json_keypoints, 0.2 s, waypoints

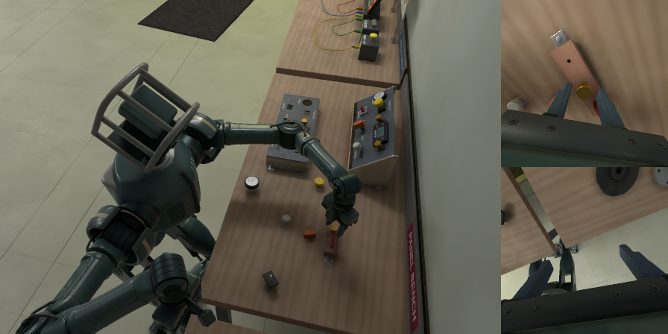R 328 -348 244, 1 0 -100, 0 -100 0, 110. L 565 156 62, -1 0 -100, 84 -54 0, 43. Base. Camera 595 -599 1107, -27 62 -73, 92 40 0
{"right": {"points": [326.9, -347.7, 363.9, 327.8, -283.0, 243.7, 327.8, -413.0, 244.1]}, "left": {"points": [566.1, 156.0, 181.8, 591.7, 138.9, 61.7, 539.0, 172.8, 62.0]}, "base": [0.0, 0.0, 0.000]}

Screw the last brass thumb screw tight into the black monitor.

{"right": {"points": [327.6, -348.1, 363.6, 327.7, -283.1, 243.6, 327.7, -413.1, 243.6]}, "left": {"points": [566.0, 156.1, 177.8, 591.7, 138.9, 57.7, 539.0, 172.8, 58.0]}, "base": [-0.3, -0.1, 0.001]}
